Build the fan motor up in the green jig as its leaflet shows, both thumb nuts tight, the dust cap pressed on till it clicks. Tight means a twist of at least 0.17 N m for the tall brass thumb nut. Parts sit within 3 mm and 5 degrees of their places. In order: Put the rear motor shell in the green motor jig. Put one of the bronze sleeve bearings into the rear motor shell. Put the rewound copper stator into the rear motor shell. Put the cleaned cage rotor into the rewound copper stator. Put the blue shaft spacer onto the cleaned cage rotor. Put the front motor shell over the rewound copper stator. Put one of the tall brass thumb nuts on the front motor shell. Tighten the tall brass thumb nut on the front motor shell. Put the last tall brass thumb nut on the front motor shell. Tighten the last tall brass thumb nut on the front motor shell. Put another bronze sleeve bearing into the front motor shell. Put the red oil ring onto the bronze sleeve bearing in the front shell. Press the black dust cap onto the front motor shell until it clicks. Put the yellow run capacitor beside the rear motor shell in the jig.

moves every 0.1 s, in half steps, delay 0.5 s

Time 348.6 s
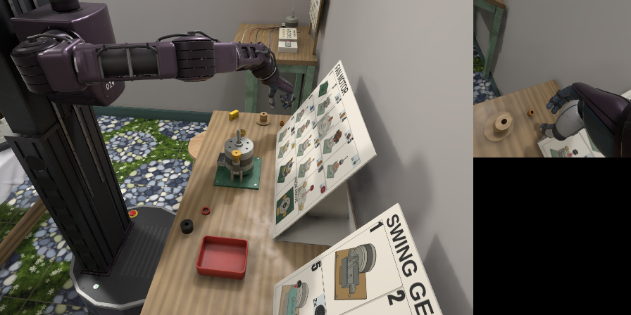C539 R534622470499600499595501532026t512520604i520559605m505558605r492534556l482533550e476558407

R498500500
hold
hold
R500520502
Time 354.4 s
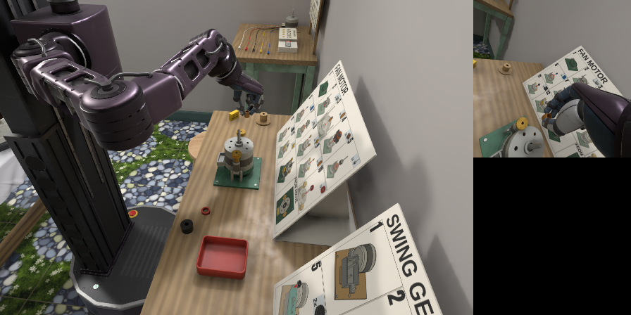C539 R504597418501600500592499538007t513529604i520548605m505549605r492536547l482535543e454558350

hold
hold
hold
R500510500506500501500
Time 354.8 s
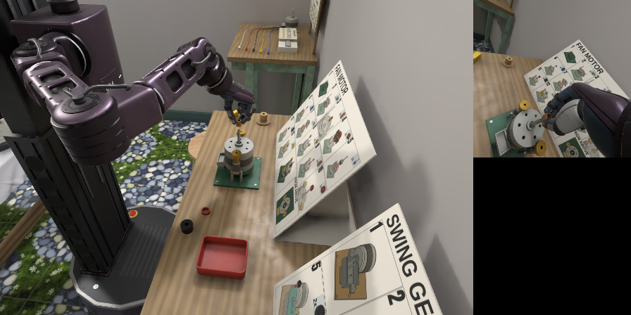C539 R500598412500600500592500538007t513529604i520548605m505549605r492536547l482535543e447559343

R500518498510502502500
R500516498510502502500
R500506502
R499502504
R499502504
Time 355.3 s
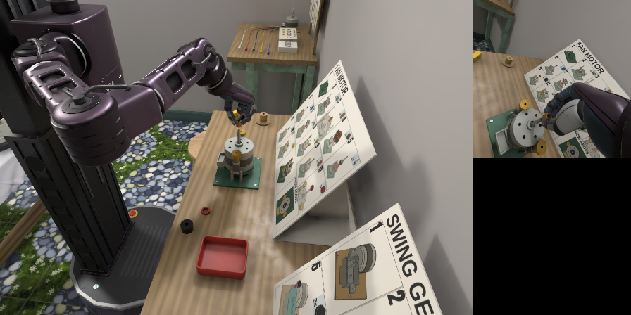C539 R500599412500600501592500538007t512529604i520548605m506549605r492536547l482535543e447559343

hold
R498502502
R498502502
R498504502
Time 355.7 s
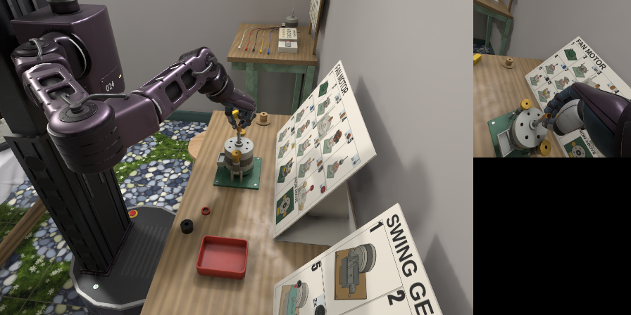C539 R500601411499600506593499538007t512529604i520548605m506549605r492536547l482535543e445562341

hold
R500502502
hold
hold
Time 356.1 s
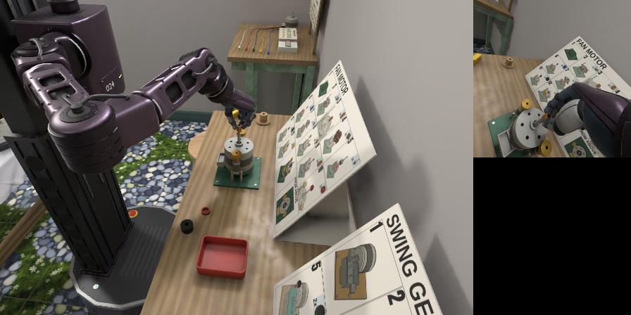C539 R500602411499600506593499538007t512529604i520548605m506549605r492536547l482535543e445562341

hold
R500518502
R498536502
R498542502
R498538502
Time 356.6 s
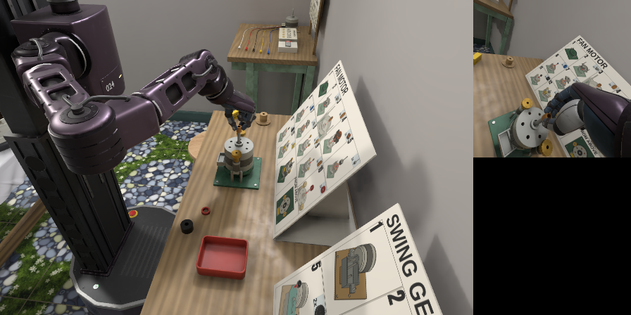C539 R500603411499600506593499538007t512529604i520548605m506549605r492536547l482535543e445562341

R500528502
R499518504
R500512502
R498510502
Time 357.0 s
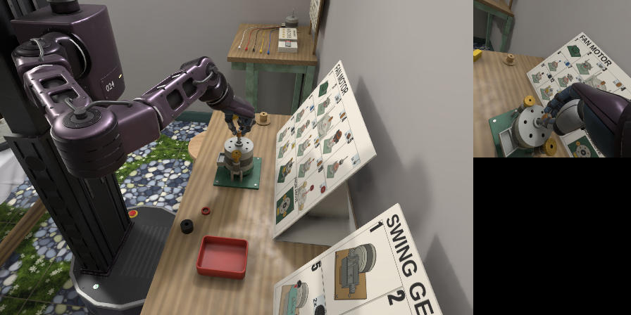C539 R500607411499600506593499538007t512529604i520548605m506549605r492536547l482535543e445564341

hold
R498504502
hold
hold
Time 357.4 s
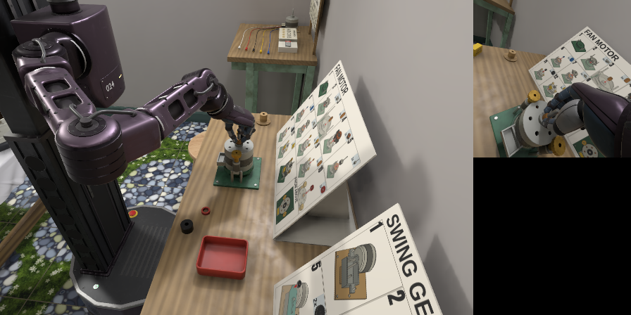C539 R500613412499600506593499538007t512529604i520548605m506549605r492536547l482535543e445568341

Rt501504499i500498499m500499500
Rt500501500i500500501m500499500
Rt500498500i500502500m500502500
Rt500496500i500505500m500505500
R500504502t500493500i500510500m500509500r500499501l500500501
Ri500511500m500509501r500497503l501498502
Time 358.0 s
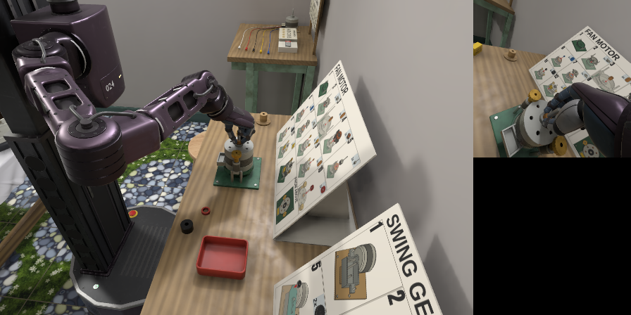C539 R500613411499600506593499538007t512529604i520548605m506549605r492536547l482535543e445568341

Rm500509501r500499504l500499504
Ri500502500m500502501r500499503l500499503
Ri500499500m500499500r500500505
Rm500497500l500500501
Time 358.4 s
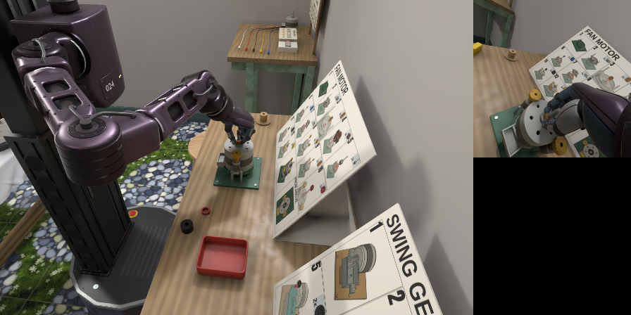C539 R500613411499600506593499538010t512527604i520549605m505551604r492536547l482535543e445568341

Rr500500504l500500501
Rl500500501
Rl500500501
R500496502t501495500i500505500m500505500l500500501
